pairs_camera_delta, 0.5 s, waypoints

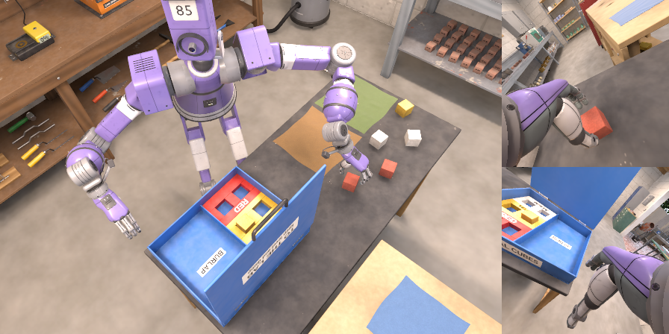R -412 174 1257, 5 55 83, 68 59 -43, 96, tips 15 -12 123, 21 106 124, 4 106 125, -13 107 122. L 385 35 1428, 5 55 83, -88 -37 30, 65, tips 14 -7 125, 24 -87 125, 6 -87 125, -10 -41 66. Base. Camera 1300, -6 -55 -83

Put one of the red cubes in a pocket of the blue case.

R: thumb thumb_x=+0 thumb_y=+0 thumb_z=+0 index index_x=+0 index_y=+0 index_z=+0 ring ring_x=+0 ring_y=+0 ring_z=+0 | L: position x=+2 y=+15 z=+22 rotation rx=-0.1 ry=-0.1 rz=-0.2 grip=-1 thumb thumb_x=+0 thumb_y=+1 thumb_z=+0 index index_x=+0 index_y=+1 index_z=+0 middle middle_x=+0 middle_y=+1 middle_z=+0 ring ring_x=+0 ring_y=+0 ring_z=+0 | base forward=+0 left=+0 turn_left=+0.0
